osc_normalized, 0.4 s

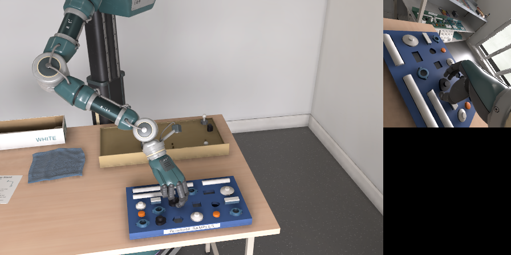R 480 -370 781, 0 1 -100, 95 -30 0, 42, tips 15 18 124, 24 75 125, 6 75 126, -10 41 65, -22 39 59. Base. Camera 1059 -1209 1600, -46 74 -49, 85 52 0

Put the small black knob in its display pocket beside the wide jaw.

[-0.109, 0.341, 0.203, 0.002, -0.001, -0.026, 0.13, 0.000, 0.000, 0.000, 0.000, 0.000, 0.000, 0.000, 0.000, 0.000, 0.000, -0.006, 0.005, 0.000, 0.000, 0.000, 0.000, 0.000, 0.000]
